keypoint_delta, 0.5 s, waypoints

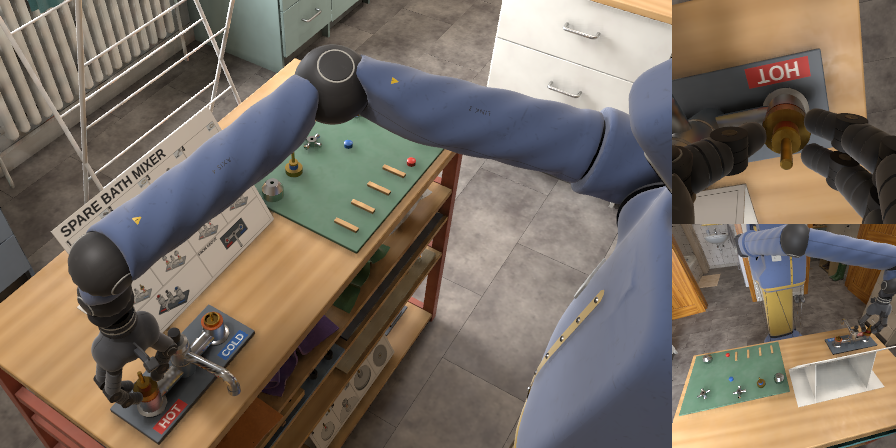R -346 1094 621, 0 100 0, -75 1 -66, 28, tips 0 -26 177, 15 25 179, -15 25 178. Base. Camera 1192, -1 74 67, 100 1 0

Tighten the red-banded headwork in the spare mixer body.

R498499501455500511546500490t500500500i500500500m500500500 B500500500
